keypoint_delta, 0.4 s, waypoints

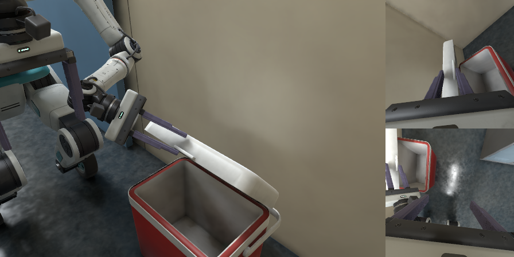R -279 297 468, 0 100 0, -71 0 -70, 128. L -40 432 602, 89 42 -17, -45 73 -52, 36. Camera 940, 0 54 84, 100 1 0

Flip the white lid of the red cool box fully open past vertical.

L553456531497506523479547514
